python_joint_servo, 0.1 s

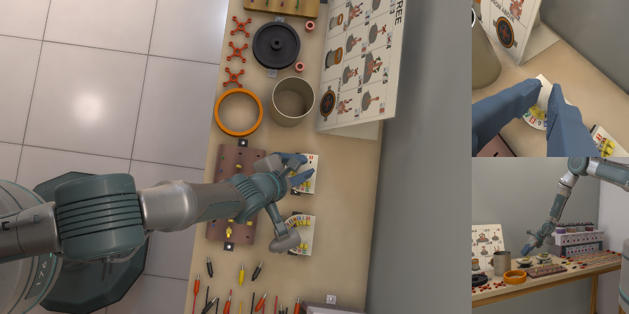R joints -19 61 93 150 19 20, 717 283 89, 57 37 -73, 53 -85 -2, 15. Torso joints 380. Base. Camera 559 135 1301, 0 13 -99, 99 13 1
arm.servo_j([-0.336, 1.058, 1.630, 2.613, 0.332, 0.351])
arm.gripper.move(0.015)
torso.move(0.380)
base.move(0.000, 0.000, 0.000)

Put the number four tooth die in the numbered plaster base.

arm.servo_j([-0.353, 1.029, 1.612, 2.567, 0.174, 0.538])
